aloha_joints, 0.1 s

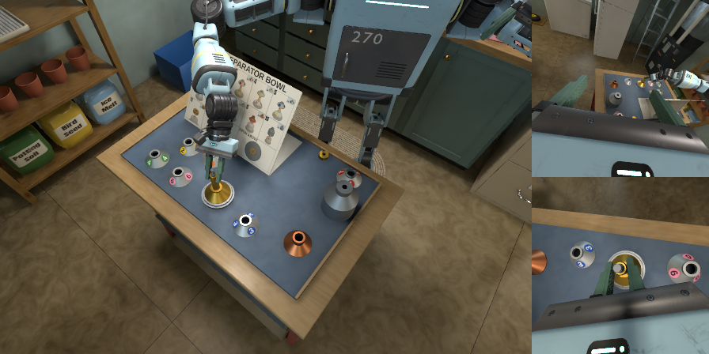R joints 91 63 -99 89 -117 48 46, 577 -441 124, 56 -6 -83, -11 -99 0, 22. L joints 82 54 -26 125 -93 74 30, 422 184 521, 64 -66 -39, -67 -73 13, 110. Torso joints 514. Base. Camera 1064 -186 903, -55 -11 -83, -19 98 0
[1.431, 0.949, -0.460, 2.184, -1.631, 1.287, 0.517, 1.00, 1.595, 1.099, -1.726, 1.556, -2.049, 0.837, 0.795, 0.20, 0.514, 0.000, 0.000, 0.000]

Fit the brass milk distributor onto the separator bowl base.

[1.431, 0.949, -0.460, 2.184, -1.631, 1.287, 0.517, 1.00, 1.598, 1.094, -1.726, 1.549, -2.039, 0.846, 0.786, 0.50, 0.514, 0.000, 0.000, 0.000]
